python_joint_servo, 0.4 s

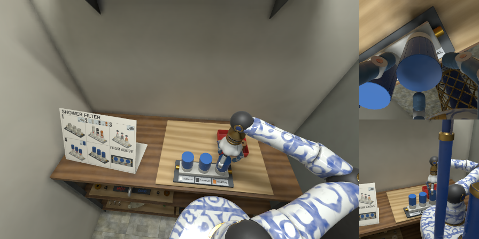R joints 68 87 101 131 -80 96 -143, 392 -21 167, 0 1 -100, -89 -46 0, 65, tips 0 -41 146, 35 20 147, -35 20 147. Torso joints 551. Base. Head 5 47. Camera 20 157 815, 68 5 -73, 8 -100 0
arm.servo_j([1.181, 1.515, 1.766, 2.287, -1.393, 1.674, -2.502])
arm.gripper.move(0.065)
arm.move_thumb(0.000, -0.041, 0.146)
arm.move_index(0.035, 0.020, 0.147)
arm.move_middle(-0.035, 0.020, 0.147)
torso.move(0.551)
base.move(0.000, 0.000, 0.000)
head.move(0.079, 0.822)

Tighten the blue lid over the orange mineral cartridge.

arm.servo_j([1.177, 1.546, 1.758, 2.289, -1.419, 1.690, -2.765])
arm.gripper.move(0.040)
arm.move_thumb(0.000, -0.033, 0.146)
arm.move_index(0.027, 0.015, 0.147)
arm.move_middle(-0.029, 0.016, 0.147)
torso.move(0.552)
